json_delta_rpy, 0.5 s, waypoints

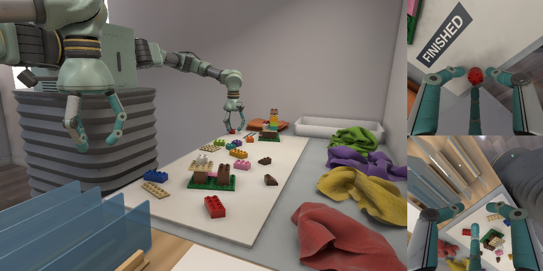R 351 -280 190, 0 -1 -100, -34 94 0, 47, tips 0 -31 146, 28 16 146, -27 16 147. L 298 595 39, 0 0 -100, -22 -98 0, 46, tips 0 31 146, 27 -16 147, -27 -16 147. Base. Camera 758 -608 317, -45 86 -24, 89 46 0

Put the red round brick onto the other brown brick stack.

{"right": {"position": {"x": -0.2, "y": -0.4, "z": 0.0}, "rotation": {"roll": 0.5, "pitch": 0.2, "yaw": -0.1}, "thumb": {"thumb_x": 0.0, "thumb_y": -0.1, "thumb_z": 0.0}, "index": {"index_x": -0.6, "index_y": -0.1, "index_z": 0.1}, "middle": {"middle_x": 0.4, "middle_y": -0.2, "middle_z": -0.4}}, "left": {"position": {"x": -1.1, "y": -0.2, "z": -5.5}, "rotation": {"roll": 0.3, "pitch": -0.1, "yaw": 0.4}, "grip": 0.21, "thumb": {"thumb_x": 0.0, "thumb_y": -9.5, "thumb_z": 0.0}, "index": {"index_x": -8.5, "index_y": 5.0, "index_z": 0.0}, "middle": {"middle_x": 8.5, "middle_y": 5.5, "middle_z": 0.0}}, "base": {"forward": 0.4, "left": -1.1, "turn_left": 0.0}}
